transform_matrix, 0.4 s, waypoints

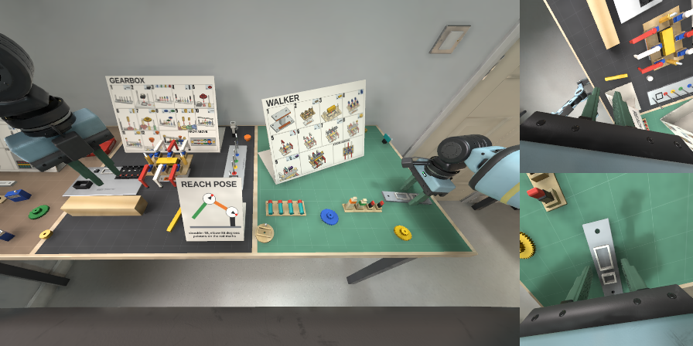R 528 -518 804, 0 0 -100, 100 -8 0, 52. L 431 327 1026, 0 -1 -100, 80 -60 1, 24. Base. Head 0 49. Camera 193 0 1305, 66 0 -76, 0 -100 0
right matrix: 0.084 0.996 -0.001 0.528 0.996 -0.084 0.003 -0.518 0.003 -0.001 -1.000 0.804; gripper: 0.052
left matrix: 0.604 0.797 0.005 0.431 0.797 -0.604 -0.008 0.327 -0.004 0.009 -1.000 1.026; gripper: 0.024
base: 0.000 0.000 0.000
head: -0.002 0.856

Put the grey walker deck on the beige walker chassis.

right matrix: 0.083 0.997 0.000 0.527 0.997 -0.083 0.002 -0.518 0.003 0.000 -1.000 0.792
left matrix: 0.603 0.798 0.009 0.431 0.798 -0.603 0.001 0.327 0.006 0.006 -1.000 1.026
